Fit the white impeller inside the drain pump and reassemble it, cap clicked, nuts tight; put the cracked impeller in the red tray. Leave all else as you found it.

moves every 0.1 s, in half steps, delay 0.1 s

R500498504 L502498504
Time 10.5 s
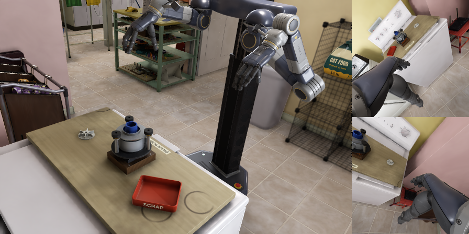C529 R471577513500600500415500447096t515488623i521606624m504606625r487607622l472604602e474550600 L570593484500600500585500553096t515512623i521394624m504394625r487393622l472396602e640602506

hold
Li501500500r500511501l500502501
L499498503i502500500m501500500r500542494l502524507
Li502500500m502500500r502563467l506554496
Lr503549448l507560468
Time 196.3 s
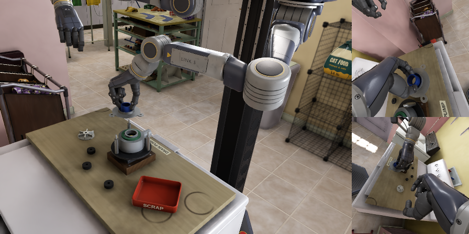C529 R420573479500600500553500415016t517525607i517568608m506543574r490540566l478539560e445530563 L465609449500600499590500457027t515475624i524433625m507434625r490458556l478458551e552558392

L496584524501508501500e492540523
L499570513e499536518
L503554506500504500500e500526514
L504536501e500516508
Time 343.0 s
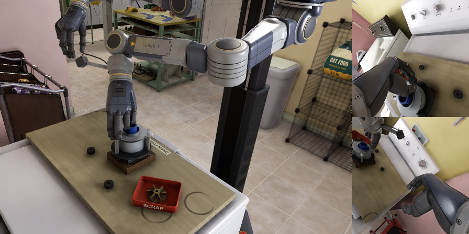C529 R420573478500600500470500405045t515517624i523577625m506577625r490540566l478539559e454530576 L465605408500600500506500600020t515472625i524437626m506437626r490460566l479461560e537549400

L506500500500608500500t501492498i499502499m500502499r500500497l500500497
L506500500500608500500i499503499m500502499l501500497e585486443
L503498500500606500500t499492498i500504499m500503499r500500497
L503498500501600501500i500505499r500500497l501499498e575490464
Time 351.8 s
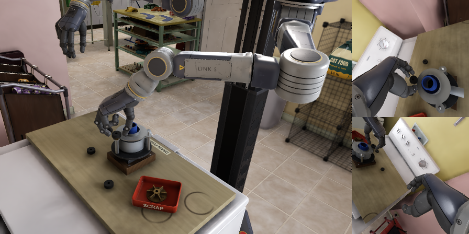C529 R420573478500600500470500405045t515517624i523577625m506577625r490540566l478539559e454530576 L465604408500600499600500504029t515475624i524432625m506432625r490459561l478460555e566546383

L503498500500420500500r500501504l500500502
L501500499501414501500r500501503
L500500500501406501500r500500502l500500502e432508529
L500500500500396500500r500500502
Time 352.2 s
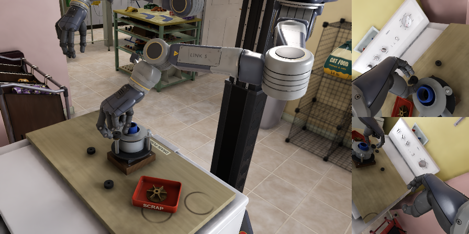C529 R420573478500600500470500405045t515517624i523577625m506577625r490540566l478539559e454530576 L465604408500600500577500563029t515475624i524431625m506432625r490460565l478460557e556547387

L501500499499392499500l500500502e407510554
L503504500499390499500
L504504501499390499500e413512571
L506504500501390499500l501500501
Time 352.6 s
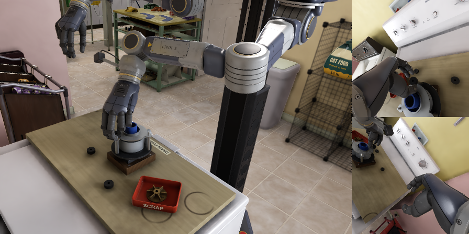C529 R420573478500600500470500405045t515517624i523577625m506577625r490540566l478539559e454530576 L465605407500600500506500600029t515475624i524431625m506432625r490460566l478460559e537549400

L506502500501418499500
L506502503500464497500l501501501
hold
L506498500
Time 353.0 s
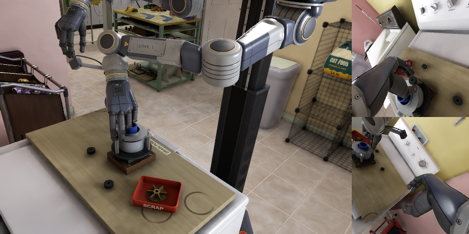C529 R420573478500600500470500405045t515517624i523577625m506577625r490540566l478539559e454530576 L465605408501600500469500595029t515475624i524431625m506432625r490460566l479461560e530551407

Lt500499500
Lt500495500i500504500m501504500
L503500500499504501500t500495500
L503500500499534501500t500495500i500504500m500504500e521496476
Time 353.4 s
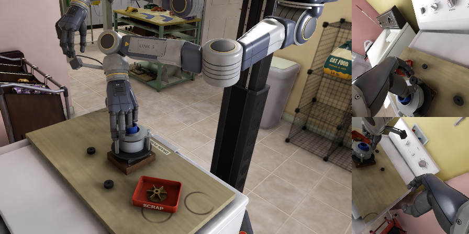C529 R420573478500600500470500405045t515517624i523577625m506577625r490540566l478539559e454530576 L465605408501600500471501596023t515472625i524434625m507435625r490460567l479461560e530551407

L503500500500576500500t500501500i500504500m500505500
L504498499503600500500i500504500e570488432
L506498497503608500500t500495499i499500500m500501500r500500499
L504500501500608500500t500489498i499500500m500501499r500499498l500499498e586488439
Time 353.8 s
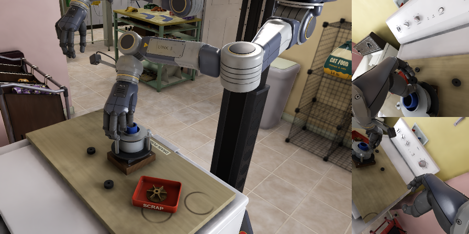C529 R420573478500600500470500405045t515517624i523577625m506577625r490540566l478539559e454530576 L465605407501600500538500592021t515473625i524437625m507438625r490460566l479461560e544549394

L503498503499608501500t501486497i499503499m500501499r500500497l500500497e585486449
L501498501501602501500t500489497m500502498r500500497l501500497
L501498501501594501500t500490497i500507498m500505498r500500497l501500497e564480470
L501498501501588501500r500500497
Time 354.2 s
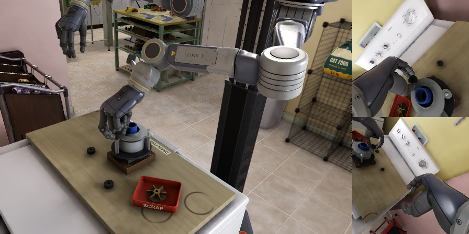C529 R420573478500600500470500405045t515517624i523577625m506577625r490540566l478539559e454530576 L465605408501600499592500539018t515469624i524435626m507437625r490460563l479461556e561545384

L503498500501578501500i499507498r500500497l500500498e531490489
L503498500501570501500r500500497l500500498
L503498500500568500500
L503498500500570500500r500499497l500499498
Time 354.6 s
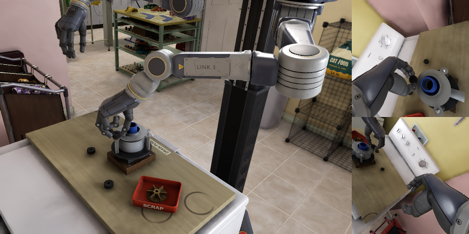C529 R420573478500600500470500405045t515517624i523577625m506577625r490540566l478539559e454530576 L465605408500600499599500484018t515469624i524436625m507437625r490460559l479460554e566545383

L504498501500572500500
L504498501501574501500
L504498501501586501500r499499499l500499499
L504498501500598500500
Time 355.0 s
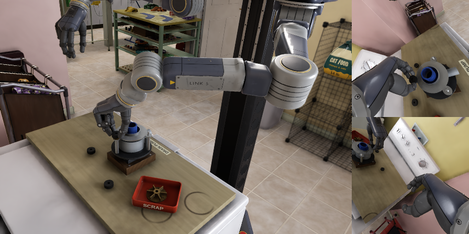C529 R420573478500600500470500405045t515517624i523577625m506577625r490540566l478539559e454530576 L465605408500600500573500432018t515469624i524436625m507437625r490459557l479459552e559553387

L504498501500598500500
L506498503500592500500r500498499l500499499
L506498503499574501500
L506496503499540501500
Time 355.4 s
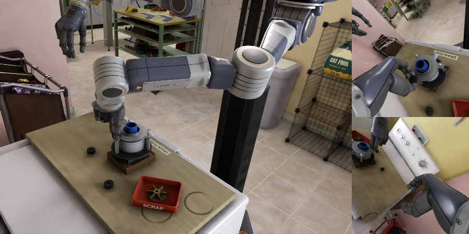C529 R420573478500600500470500405045t515517624i523577625m506577625r490540566l478539559e454530576 L465605408499600501516501401018t514470624i524437625m507438625r490457556l478458551e540550397

hold
hold
L507498499
Lt501493499i500503499m500502499
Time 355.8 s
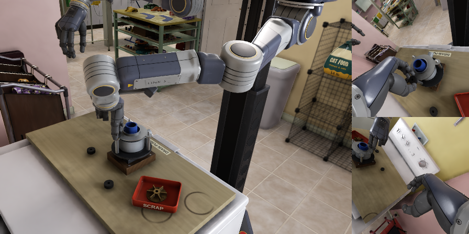C529 R420573478500600500470500405045t515517624i523577625m506577625r490540566l478539559e454530576 L465605408499600500510500401018t514470624i524437625m507438625r490457556l478458551e538549399

L506498500500498500500t500499500i500501500m500501500
L506498500499482499500t500501500i500499500m500499500e517498486
L507498499499448499500t500502500i500497500m500497500
L507496499500420500500t501503500i500496500m500496500
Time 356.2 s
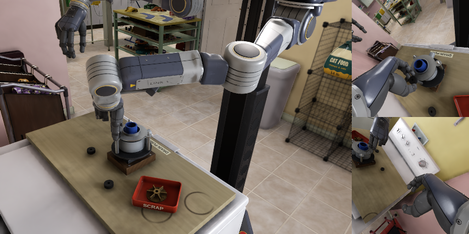C529 R420573478500600500470500405045t515517624i523577625m506577625r490540566l478539559e454530576 L465605408500600499528499404022t514473625i524435625m507436625r490457556l478458551e544550394

L504494499501408501500e592516453
L504494499501404501500m500498500r500501501l500501501
L503496500500410503500r500501502
L500496503500420500500m500499500r500503503l501503503e544474479
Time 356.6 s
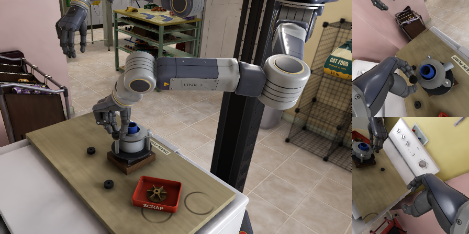C529 R420573478500600500470500405045t515517624i523577625m506577625r490540566l478539559e454530576 L465604407500600499583500444028t515475625i524432625m507432625r490458557l478459551e563552385

L500496503500426500500r500501506l501502505e525472486
L503498503500428500500r500501505
L504498501501428501500
L503498500501428501500r500500502l500500502
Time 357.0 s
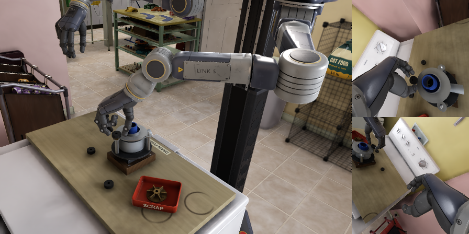C529 R420573478500600500470500405045t515517624i523577625m506577625r490540566l478539559e454530576 L465604408500600499600500496028t515475625i524432625m507432625r490460563l478461556e566546383

L503498500500426500500r500500502
L503498500500418500500r500500502l500500502
L501500499500412500500r500500502e442500521
L500502500500402500500l501500502
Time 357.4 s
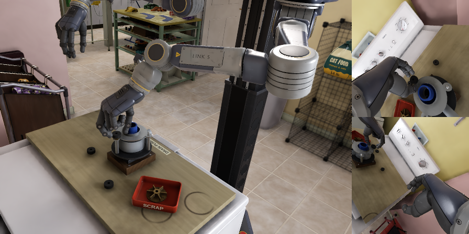C529 R420573478500600500470500405045t515517624i523577625m506577625r490540566l478539559e454530576 L465604408500600500584500554028t515475625i524432625m507432625r490460565l478461559e558545386

L501502499500394500500e411510547
L503502500500390500500
L503502500499390499500e411516567
L504504501500390497500
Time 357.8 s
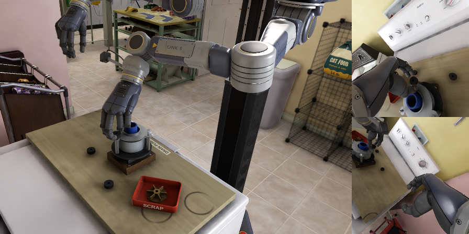C529 R420573478500600500470500405045t515517624i523577625m506577625r490540566l478539559e454530576 L465604408499600500518500598028t515475625i524432625m507432625r490460566l479461560e539548397

L506502500501398499500e425510572
L507502501501436499500
hold
hold
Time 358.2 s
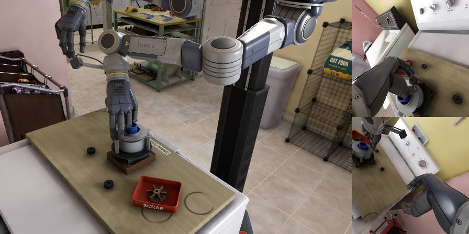C529 R420573478500600500470500405045t515517624i523577625m506577625r490540566l478539559e454530576 L465605408500600500470500595028t515475625i524432625m507432625r490460566l479461560e530550407

L504500499500500500500
L503500500
hold
hold
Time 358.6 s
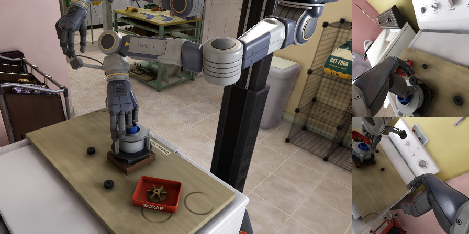C529 R420573478500600500470500405045t515517624i523577625m506577625r490540566l478539559e454530576 L465605408500600500469500595028t515475625i524432625m507432625r490460566l479461560e530550407

hold
L503498500500502500500t500493500i500505500m500505500
L503498500500512500500
L503498500500550500500t500494500i500505500m500505500
